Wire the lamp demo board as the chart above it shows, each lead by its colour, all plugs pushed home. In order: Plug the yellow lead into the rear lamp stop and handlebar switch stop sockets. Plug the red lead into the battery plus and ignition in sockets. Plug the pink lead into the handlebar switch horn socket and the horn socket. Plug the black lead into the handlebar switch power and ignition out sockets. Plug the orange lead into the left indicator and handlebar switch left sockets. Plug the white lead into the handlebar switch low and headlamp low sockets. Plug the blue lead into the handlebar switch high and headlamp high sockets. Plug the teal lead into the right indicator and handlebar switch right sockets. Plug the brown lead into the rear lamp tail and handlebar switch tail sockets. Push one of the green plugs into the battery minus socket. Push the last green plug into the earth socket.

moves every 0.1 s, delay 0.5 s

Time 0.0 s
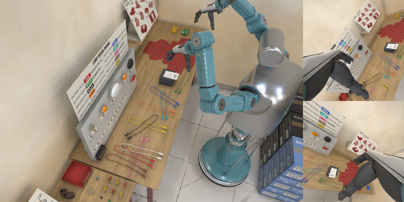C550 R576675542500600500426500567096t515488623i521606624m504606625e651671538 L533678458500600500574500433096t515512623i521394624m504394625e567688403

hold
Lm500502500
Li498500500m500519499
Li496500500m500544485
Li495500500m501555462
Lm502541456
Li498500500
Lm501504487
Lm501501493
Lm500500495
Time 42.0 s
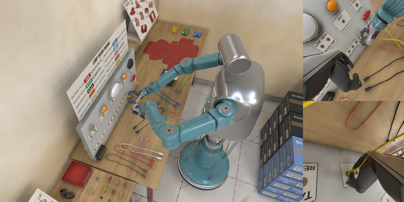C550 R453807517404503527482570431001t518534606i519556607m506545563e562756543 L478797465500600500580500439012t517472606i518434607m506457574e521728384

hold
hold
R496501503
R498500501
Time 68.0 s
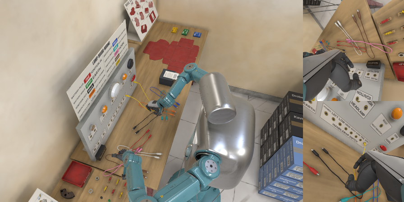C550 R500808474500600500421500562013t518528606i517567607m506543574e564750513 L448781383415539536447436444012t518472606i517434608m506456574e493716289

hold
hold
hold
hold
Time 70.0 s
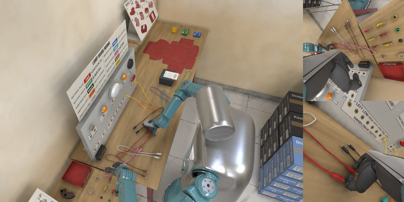C550 R495834459500600500425500566012t518528606i517566607m506543574e559762495 L444781370415539537447436445012t518472606i517434608m506456574e489716278

Rt501514495i502488495m500500497
R500499500t501510496i501491497m500500497
R500491500t501509497m500500497
R500481500500499500500t501509496i502490496m500500497
R498469497500495500500t501510495i502488494m500500497
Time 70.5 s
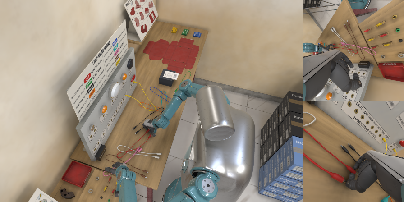C550 R495835459500600500425500566001t518535604i519559604m507543572e559762495 L444781370415539537447436445012t518472606i517434608m506456574e489716278

R495461493500489500500t501511495i502487494m500500497e497479510 L502500502
R487457482500478500500i503487493m500500497e492475509 L509499511
R480456471500467500500e487474505 L519499523500501501500
R474460462500461500500i503487492m500501498e481476500 L529498534502505504500
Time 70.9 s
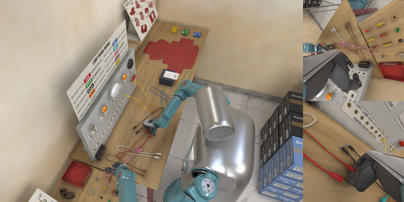C550 R495831459500600500424500565000t518538604i518559606m507543568e559761496 L444781370415539537447436445012t518472606i517434608m506456574e489716278

R471464456500459500500e475477495 L535498541505509507500
R469467454500459499500 L539498545507513510500
R469468455499459499500 L541498547509517513500
R472470459499458500500 L539498544510519514500
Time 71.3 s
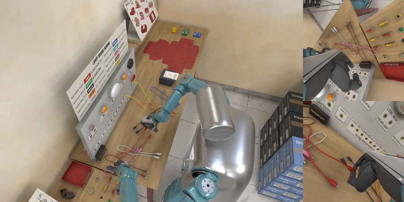C550 R489813451500600500408500539000t518538605i518558607m507543565e556751500 L448781374415538537447436445012t518472606i517434608m506456574e487717281

R476474464499460501500 L535498539509519514500
R482480472499469500500 L527498531508516512500
R487486481499479500500e484488487 L519499522506513509500
R493493490499489500500 L510500511504507505500
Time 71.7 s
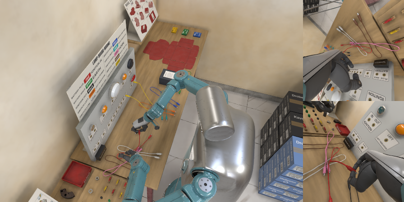C550 R477798432501600501402501479000t518538605i518558607m507544563e544741496 L464779394419522555446433448012t518472606i517434608m506456574e481727291

R497498497
L501501500500501500500
R500500500500500501500 L500500500
hold
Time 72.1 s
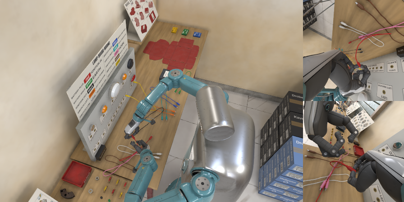C550 R469789420501600501423501437000t518538605i518558607m507544563e535734489 L477778409432502574447430453012t518472606i517434608m506456574e480737298

R500501500500500500500
hold
R500500500 L499502501
L494509505502499502500
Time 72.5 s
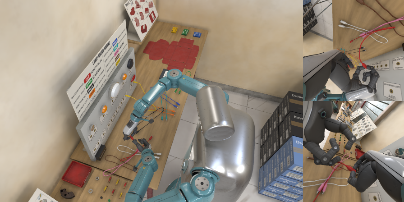C550 R468789419500600500425500434000t518538605i519558607m507544563e534733488 L478778410434500575447429453012t518472606i517434608m506456574e480738298

L490516510504498504500
L487519514505498504500
L486517515505498504500
L488511513503498503500
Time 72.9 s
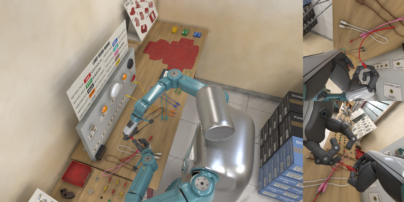C550 R468789419500600500425500434000t518538605i519558607m507544563e534734488 L478778410434500575447429454012t518472606i517434608m506456574e480738298

L491505510
L494501505
hold
hold
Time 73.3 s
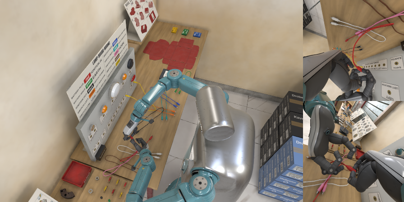C550 R468789419500600500425500434000t518538605i519558607m507544563e534734488 L472785415432491573452430447012t518472606i517434608m506456574e481749302

L500500500
Lt500497500i500503500
Ri503486491m500501499 Lt500495500i501505500
Li501505500
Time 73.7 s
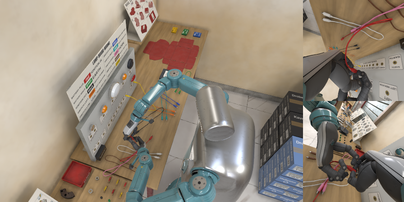C550 R468789419500600500425500434000t518538605i519558607m507544563e534734488 L470786418432490573453430446012t518472606i517434608m506456574e481750304

Li501505500
Li500505500
Lt500499500i500505500
Lt500498500i500503500
Lt500497500i500500499
Lt501498498i501504497
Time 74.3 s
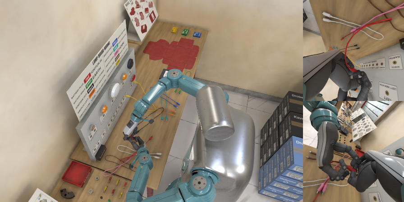C550 R468789419500600500425500434000t518538605i518558607m507545563e534734488 L469786418432490573453430446006t518468606i518439608m506456574e481750304

Lt501491494i502511493m500500498
Lt502484490i504517489m500500497
Lt502483490i504518488m500500497
Lt502484492i504517490m500500497
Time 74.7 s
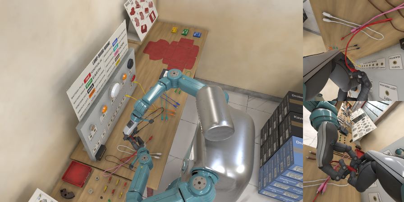C550 R468789419500600500425500434000t518538605i518558607m507545562e534734488 L470786418432490573453430446002t517466607i518442609m506456574e481750304

Lt501488494i503514492m500500497
Lt501492496i502510495m500500497
Lt501493496i502509495m500500497
Lm500500497
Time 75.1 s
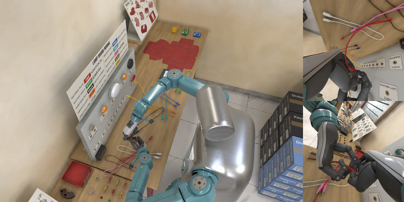C550 R468789419500600500425500434000t518538605i518558607m507545562e534734488 L470786418432490573453430446000t518465605i518443607m506456572e481750304

Rt501508497i502489493 Lt501491495i502511493m500500497
Rt500503499i501496498 Lt501489494i502513492m500500497
Rt500499500i500501500 Lt501487493i503514491
R501500501t500499500i500501500 Lt501485492i503516490m500499498
Rt500498501i500501500 Lt502483490i503518488
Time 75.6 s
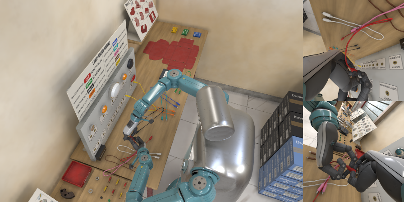C550 R468789419500600500425500434000t518538605i518558607m507545562e534734488 L470786418432490573453430447000t518465606i519443608m507456567e481750304

Rt500497500i500501500 Lt502487493i503515491
Rt500494500i499505499m500499502
Rt500493501i499506500m500499505 Lt501491495i502511493m500499499
Ri499505500m500499506 Lt501493496i502509494
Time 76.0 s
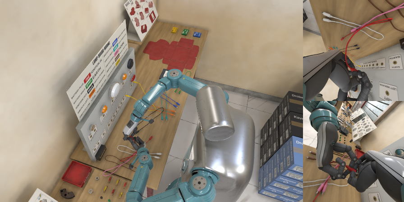C550 R468789419500600500425500434001t518537605i518560607m507545562e534733488 L470786418432490573453430446000t518465606i519443608m507456564e481750304

Ri500502501m500500506
Rt500498500i500500501m500500506
Rm500499505
R500497500t500499500i500499500
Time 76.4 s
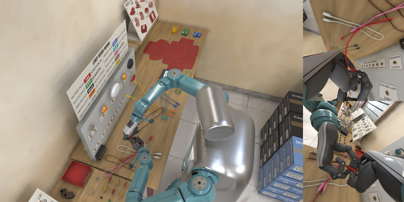C550 R468789419500600500425500434007t517533605i518564607m507545564e534733489 L469786418432490572453430446001t518465606i518443608m507455563e481750304

R500486501m500500502
R502476504 L502500499
R510478516500504500500 L507501492
R518489528500510500500 L511504485
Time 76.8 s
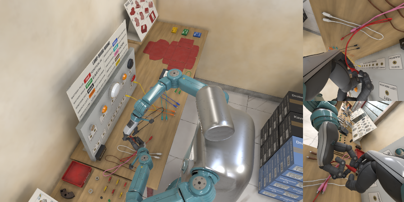C550 R468789419500600500425500434012t518528606i517567608m507544571e534734489 L469786418432490572453430446002t518465606i519444608m507454562e481750304

R526513530500521499500 L502509484498497498500
R530536525500532499500 L488513486497493497500
R531548520500538499500 L479514492496491495500
R531548519500540500500 L478511497496490495500
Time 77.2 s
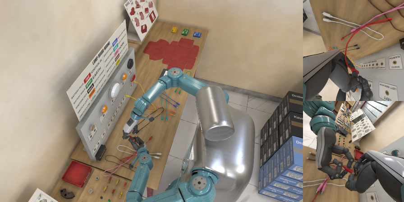C550 R469782420500600500424500435012t518528606i517566608m507544574e537730492 L470786417432490573453430446002t518465606i519444608m507454562e482751303

R531547520500540501500 L486506500497494497500e495493508
R531545521500540501500
R529542521500540500500e508531492
R526537519501538499500
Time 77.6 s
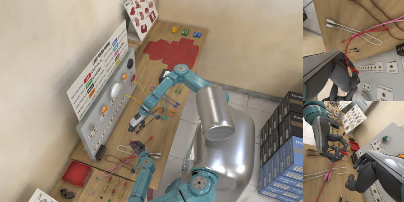C550 R481791432501600500406501466012t518528606i517566608m507544574e548737499 L469790411427494568454430446002t518465606i519444608m507454562e483751300

R520528516501529499500
R514520512501518500500
R507510506501508500500
hold
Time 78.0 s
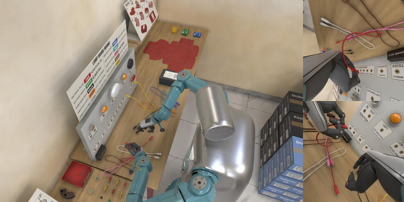C550 R494810441500600499403500525012t518528606i517566608m507544574e554751499 L464793411422500563456429445002t518465606i519444608m507454562e482750302

R500501500
hold
hold
hold
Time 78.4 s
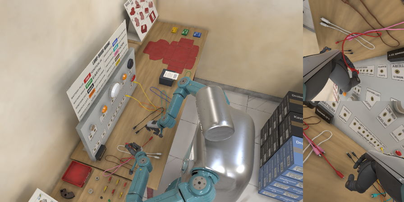C550 R502821447500600500419500558012t518528606i517566608m507544574e557758496 L464793411422500563456429445002t518465606i519444608m507454562e482750302

R498510496500501500500
R497520493500502500500
R497524493500502500500
R497524494500502500500e495510490
R498520496
